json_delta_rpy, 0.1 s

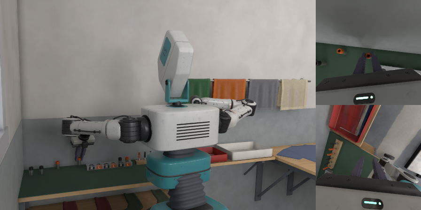R 328 -268 170, 14 -2 -99, -97 -22 -13, 34. L 685 298 53, 46 6 -89, 13 -99 0, 21. Base. Camera -1044 706 609, 87 -48 -13, -48 -88 2

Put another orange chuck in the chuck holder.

{"left": {"position": {"x": -2.9, "y": -1.0, "z": 6.2}, "rotation": {"roll": 0.0, "pitch": 0.0, "yaw": -0.5}, "grip": 0.00}}
